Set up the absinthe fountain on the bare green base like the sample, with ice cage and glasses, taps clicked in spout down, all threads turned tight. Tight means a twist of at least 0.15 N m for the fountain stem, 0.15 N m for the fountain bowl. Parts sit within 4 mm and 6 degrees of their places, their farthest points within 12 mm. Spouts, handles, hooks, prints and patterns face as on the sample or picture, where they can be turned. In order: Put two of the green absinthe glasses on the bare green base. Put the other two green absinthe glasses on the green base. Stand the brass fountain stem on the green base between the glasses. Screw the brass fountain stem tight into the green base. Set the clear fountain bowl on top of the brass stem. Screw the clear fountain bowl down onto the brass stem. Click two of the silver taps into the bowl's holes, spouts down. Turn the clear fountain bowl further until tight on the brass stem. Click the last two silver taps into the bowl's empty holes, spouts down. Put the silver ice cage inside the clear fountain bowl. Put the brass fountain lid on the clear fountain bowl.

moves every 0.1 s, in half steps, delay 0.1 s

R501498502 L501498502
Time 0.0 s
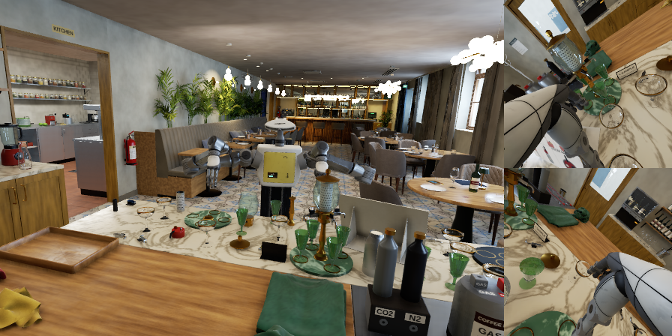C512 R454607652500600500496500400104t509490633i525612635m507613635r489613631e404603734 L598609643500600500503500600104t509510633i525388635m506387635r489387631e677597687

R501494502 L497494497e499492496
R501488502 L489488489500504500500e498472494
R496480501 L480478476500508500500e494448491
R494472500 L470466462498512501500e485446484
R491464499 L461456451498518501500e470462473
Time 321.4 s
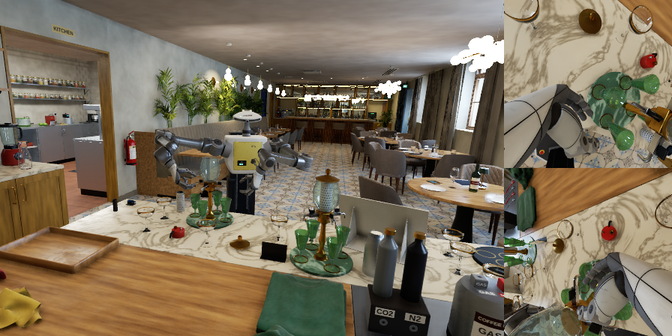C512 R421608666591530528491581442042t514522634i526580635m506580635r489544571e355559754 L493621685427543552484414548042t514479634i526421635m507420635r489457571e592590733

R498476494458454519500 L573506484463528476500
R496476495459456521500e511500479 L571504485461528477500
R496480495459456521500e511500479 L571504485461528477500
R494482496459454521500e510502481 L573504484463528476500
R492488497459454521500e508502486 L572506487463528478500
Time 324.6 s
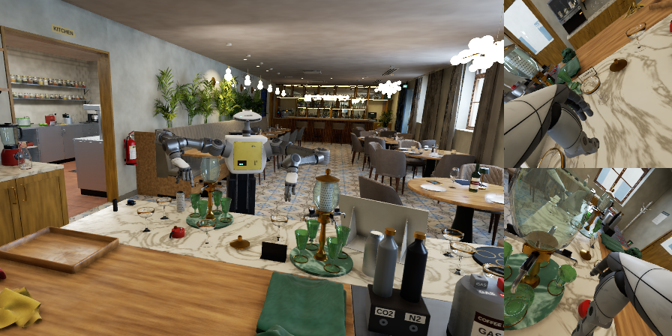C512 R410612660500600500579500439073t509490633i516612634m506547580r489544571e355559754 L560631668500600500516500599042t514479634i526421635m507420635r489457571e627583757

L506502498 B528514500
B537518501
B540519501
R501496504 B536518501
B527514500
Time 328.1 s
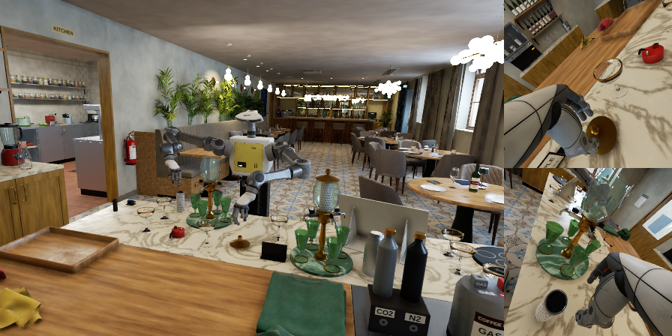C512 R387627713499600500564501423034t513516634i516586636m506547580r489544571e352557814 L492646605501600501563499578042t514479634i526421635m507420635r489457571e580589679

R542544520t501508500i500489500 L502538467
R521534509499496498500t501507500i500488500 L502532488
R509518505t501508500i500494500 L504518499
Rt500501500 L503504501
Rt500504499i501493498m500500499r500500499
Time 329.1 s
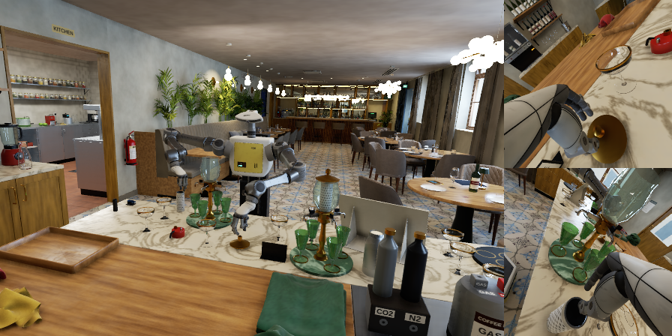C512 R394636716500600500569500427009t516532633i517567635m507547580r489543570e352560814 L492654599500600499563500577042t514479634i526421635m507420635r489457571e573594679

Rt500503500i500497500m500500501
Rt500501500i499501500r500500501 L501498502
hold
hold
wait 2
R500504500 L503504503
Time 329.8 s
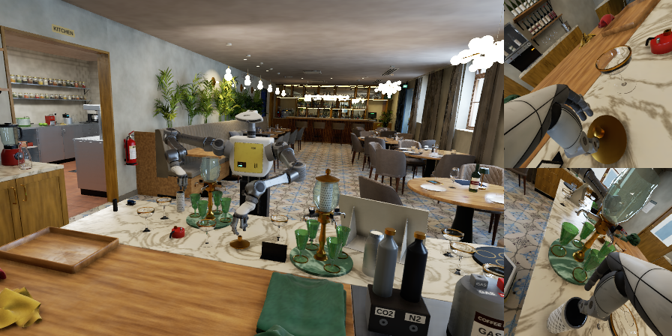C512 R394636716500600500569500427010t515531634i516569635m507547580r489544572e352560814 L492654599500600499563500577042t514479634i526421635m507420635r489457571e573594679

R499512498501500502500 L501512504503500501500
R499520498 L501522502
R500524500 L501526502
R500524500 L503524503
R503518501 L503518503
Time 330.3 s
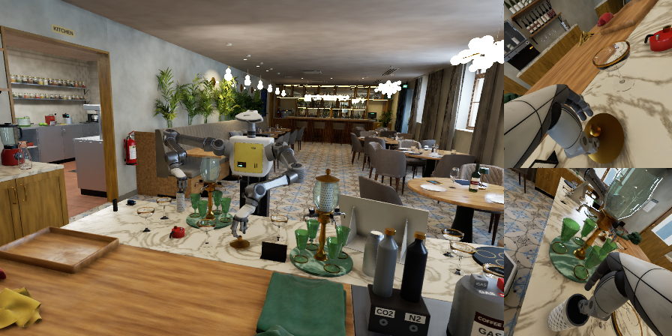C512 R394639716500600500569500427011t515531634i516569635m507547580r489544572e351563812 L492658599500600501563500577042t514479634i526421635m507420635r489457571e572596679

R503514501 L503514501
R503510503 L501510502
R501506502 L501506504
R503500501
hold
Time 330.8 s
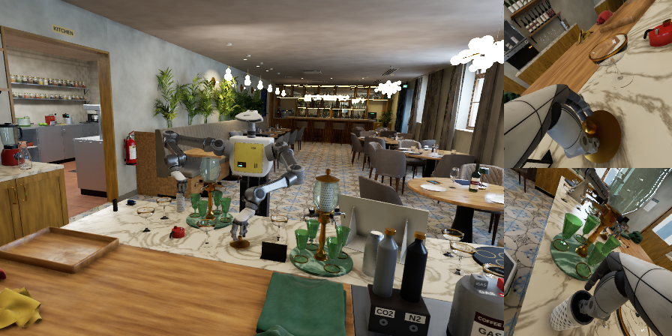C512 R394644716500600500569500427011t515531634i516569635m507547580r489544572e351565812 L492663599500600501564500577042t514479634i526421635m507420635r489457571e571599679

hold
Rt500501500i500499500 Lt500499500i500502500m500501500
Rt501504500i501496500 Lt501495500i500505500m500504500
Li500505500
Rt501504500i501496500 Li500505500m500504500
Rt501504500i500496500 Lt501497500i500505500m500504500
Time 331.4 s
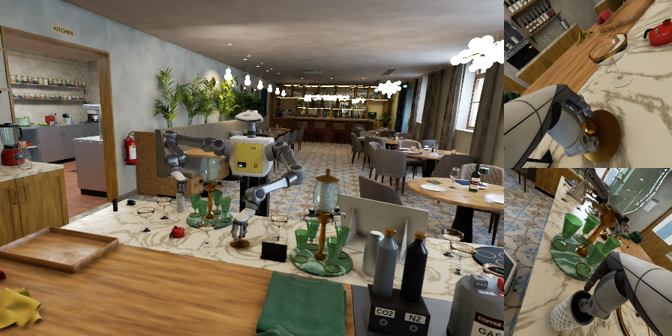C512 R394644715500600500569500427006t516534634i517566635m507547580r489544572e351565811 L492663599500600501563500577035t514475634i526425635m507423635r489457571e571599679

Ri500496500 L503498501t501497500i500505500m500504500
Rt501503500i500496500 Lt501497500i500505500m500504500
Rt500503500i500496500 Lt501497500i500505500m500504500
Rt500503500i500496500 Lt501497500i500505500m500504500
Rt500503500i500495500 Lt501497500i500506500m500504500
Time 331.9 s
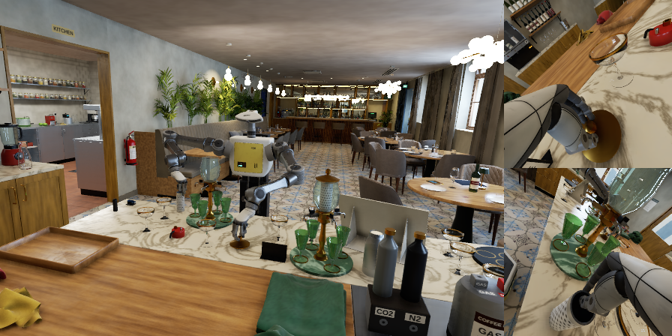C512 R394644715500600500569500427000t517539634i517561636m507547580r489544572e351565811 L492663599500600501563500577025t515471634i526432636m507429635r489457571e571599679

Rt501504500i501495500 Lt501496500i500506500m500504500
Ri500498500 Li500501499m500504500
Rt500502500i501496499 Lt500499500i500499499m500504500
Rt500507497i501491496m500500498r500500498 Lt500501500m500505500
Rt501513495i502488495m500500496r500500497 Lt500497500i499503500m500501500
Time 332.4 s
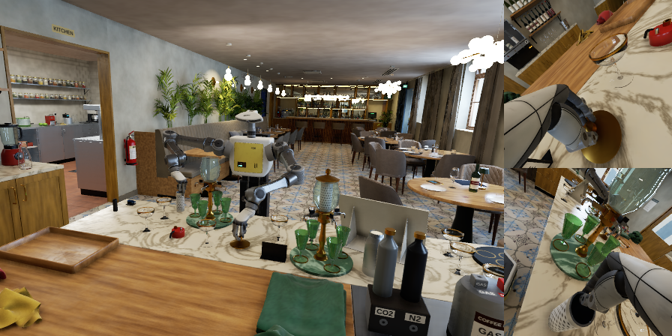C512 R394644715500600500569500427000t517541635i518557636m507547580r489544572e351565811 L492663599500600501563500577017t515468634i526435635m507434635r489457571e571599679

Rt502516494i502488495r500500497 Lt501491498i499506499m500502498r500500498
Rt502517494i502490496m500500497r500500497 Lt501490498r500500497
Rt502515495i502491496m500500497r500500497 Lt501492498i499504499r500500497
Rt502515495m500500497r500500497 Lt501492498m500503499r500500497
Lt501490497i499505498m500504499r500500497
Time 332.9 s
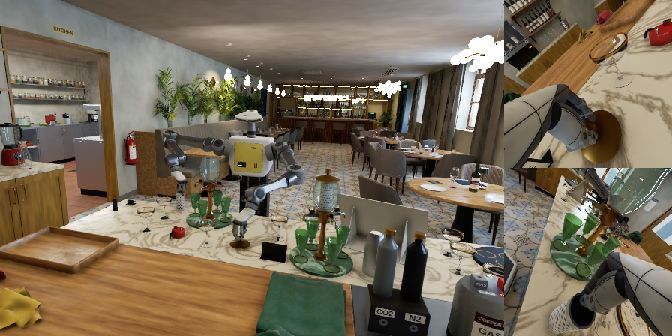C512 R394644715500600500569500427000t517540634i518553635m507547576r489544568e351565811 L492663599500600501563500577015t516467634i526437635m507435635r489457569e571599679

Rt502516495m500500497r500501497 Lt501491497r500500497
R503496501 L501496502t501490497i499506498r500500497
R501484502m500500497r500501497 L501484502t501490498r500499497
R501468502i501492496m500500497r500501497 L503468501
R503448503 L503446503498502501500t501489497i499507498m499505498r500499497
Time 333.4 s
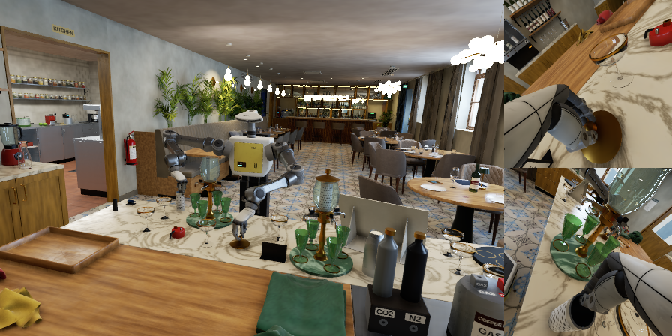C512 R394643715500600500569500427000t517540635i519553635m507547571r489545563e351564812 L492662599500600501563499577015t516467634i526437635m507435635r489456564e571598679

R503434503t503516494i501492496m500501498r500501498 L502432506t501487497r500499498
R503442503 L503438503500502500500t501486496i499508498m500506498e500464494
R503460503 L503458501t501486496r500499499e497474497
R502478499 L501478502t501487496i498509497r500498499e491486495
L501492502t501487496
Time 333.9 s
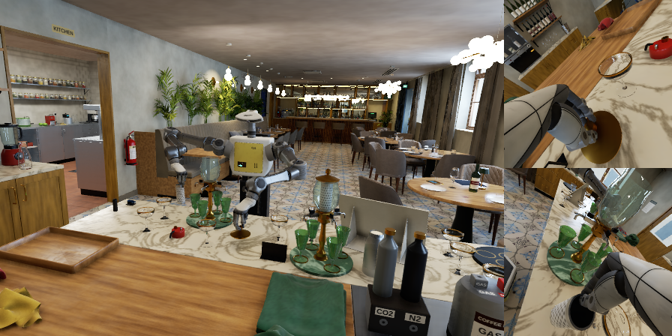C512 R394630716499600500569500427000t517540634i519553635m507548568r489546560e352558814 L492649599500600500565500576014t516466634i526437636m507435635r489455561e574590678

Lt501487496m499506497
Lt501486496
Lt501486496
Lt501486496
R501498504 Lt501486496m500505498
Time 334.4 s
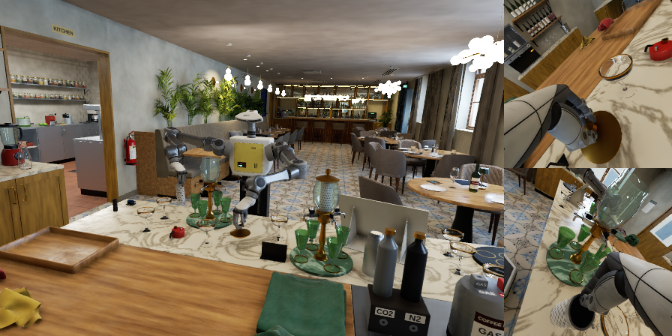C512 R394629715500600500569500427000t517540634i519553635m507548568r489546560e352558814 L492648599500600500565500576014t516466634i526437636m506436635r489453560e574590678

Rt504517494i501493497m500501499 Lt501486496
Lt501486496
Lt501486496
Lt501486496
Rt505517494 Lt501486496
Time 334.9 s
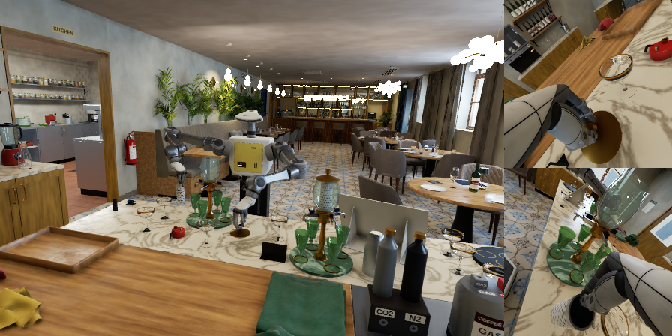C512 R394629716500600500569500427000t517540634i519553635m507549568r489546560e352558814 L492648599500600500565500576014t516466634i526437636m506435635r489453560e574590678

R503494503t505517494 L503494503t501486496
R503486503t505517494e500488494 L503486503t501486496e494490500
R503474501t505517494e500476494 L503472501t501486496e492476501
R503462501t505517494e498470494 L503460501t501486496e493468498
R503454503t505517494e499468496 L503452503t501486496e493464498
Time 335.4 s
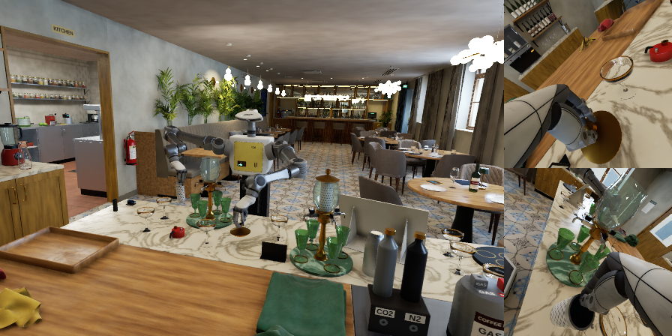C512 R394627716500600500569500427000t517540634i519553635m507549568r489546560e352555814 L492645599500600500565500576014t516466634i526437636m506435635r489453560e574587678

R503448501t505517494e499464496 L501448504t501486496e493460498
R501454502t506517494i501493497e498466494 L503454503t501486496e493462498
R501460502t506517494e498468494 L503460503t501486496e493464498
R503462501t506517494e498470494 L503462501t501486496e493464498
R503466501t506517494e498474494 L503466501t501486496e491468499
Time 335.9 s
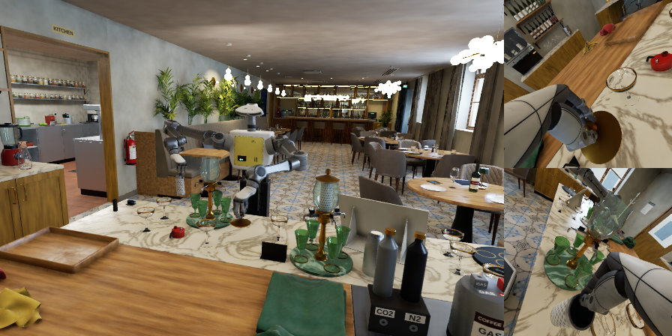C512 R393615716500600500569500427000t517540634i519553635m507549568r489546560e353544815 L492633599500600500565500576014t516466634i526437636m507435635r489453560e574576678

R503466503t506517494e498472494 L503466503t500486496e493470498
R503466503t506517494e498472494 L501466504t500486496e493472498
R503468503t506517494e498476494 L503466503t500486496e491472499
R503466503t506517494e497474493 L503466503t500486496e491470499
R503460501t506517494e497470493 L503462503t500486496e491466499
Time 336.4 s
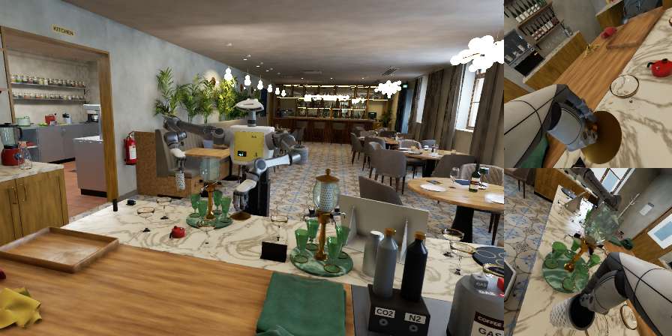C512 R394607716500600500569500427000t517540634i519553635m507549568r489546560e353535815 L492626599500600500565500576014t516466634i526437636m507435635r489453560e574567678

R503458501t506517494e497466493 L503458501t500486496e491462499
R503456503t506517494e498464494 L503454503t500486496e491460499
R503454503t506517494e498462494 L501452504t500486496e493458498
R503456503t506517494e498466494 L503456503t500486496m500504498e493460498
R503460501t506517494e497470493 L503460503t500486496i498509497e491464499
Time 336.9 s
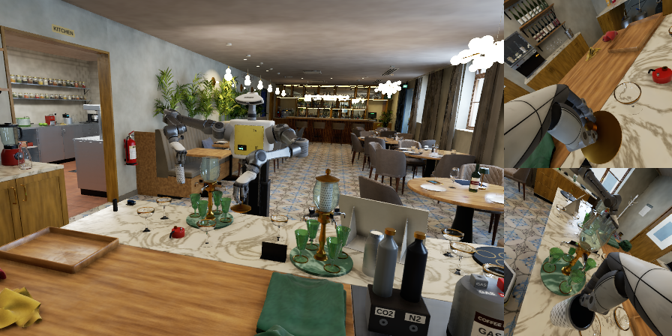C512 R394595716500600500569500427000t517540634i519553635m507549568r489546560e353524815 L492614599500600500565500576014t516466634i526437636m507435635r489453560e574556678

R503462501t506517494e497468493 L503460501t500486496e491464499
R503468501t506517494e497470493 L503466501t500486496e491468499
R503478503t506517494e497480493 L503478503t500486496e491476499
Rt506517494 Lt500486496
Rt506517494 Lt500486496
